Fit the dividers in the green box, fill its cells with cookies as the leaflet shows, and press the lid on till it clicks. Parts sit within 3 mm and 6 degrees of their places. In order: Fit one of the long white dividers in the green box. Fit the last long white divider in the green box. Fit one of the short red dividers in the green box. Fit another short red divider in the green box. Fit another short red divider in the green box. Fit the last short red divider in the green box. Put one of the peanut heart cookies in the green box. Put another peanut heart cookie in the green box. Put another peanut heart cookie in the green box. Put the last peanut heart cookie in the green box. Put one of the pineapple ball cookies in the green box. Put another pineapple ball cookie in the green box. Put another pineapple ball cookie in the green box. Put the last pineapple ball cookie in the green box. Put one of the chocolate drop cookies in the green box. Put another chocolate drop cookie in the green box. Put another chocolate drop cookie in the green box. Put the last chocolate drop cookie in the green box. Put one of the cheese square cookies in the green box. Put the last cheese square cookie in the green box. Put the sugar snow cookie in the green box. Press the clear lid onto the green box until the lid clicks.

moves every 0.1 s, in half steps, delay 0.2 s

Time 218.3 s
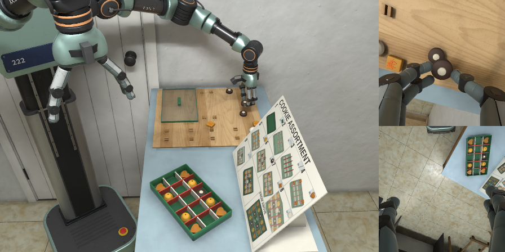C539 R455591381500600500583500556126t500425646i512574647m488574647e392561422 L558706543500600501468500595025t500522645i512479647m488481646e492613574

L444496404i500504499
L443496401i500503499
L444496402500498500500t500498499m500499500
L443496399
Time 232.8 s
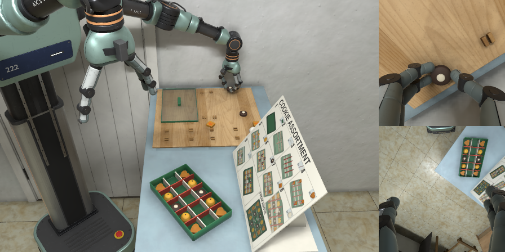C539 R467591383500600500574500567126t500425646i512574647m488574647e399561415 L547711587500600500422500563025t500522645i512481645m488478647e475619578

L506474400i500499501
L506486386
L506492384t500496499i500501500m500505499
L498496384
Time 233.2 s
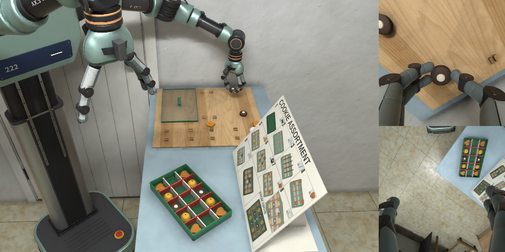C539 R467592383500600500574500567126t500425646i512574647m488574647e399561415 L549706565500600500422500563026t500522645i512480646m488477647e476615578

L490496382
L480496385t500498500m500504499
L472496389i500499500
L462498391t500499500m500503499
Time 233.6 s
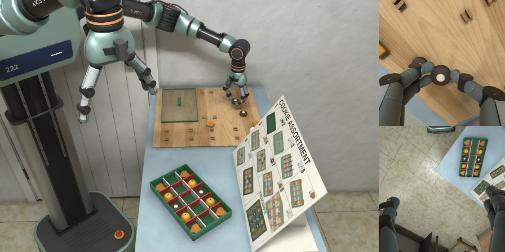C539 R467591383500600500574500567126t500425646i512574647m488574647e399561415 L548706544500600500422500563025t500521645i512481646m488477647e476626572

L456498392
L450498394
L446496394t500499500i500499501m500502500
L442498398
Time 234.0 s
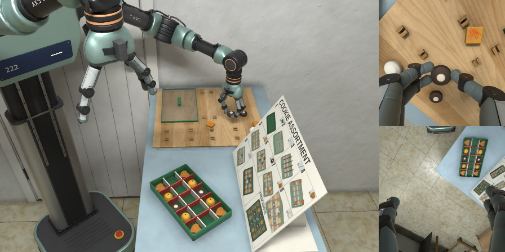C539 R467591383500600500574500567126t500425646i512574647m488574647e399561415 L538706519500600500422500563026t500522646i512480646m488478647e474636566

L440496398
L440498400t500499500
L442498398
L442498398
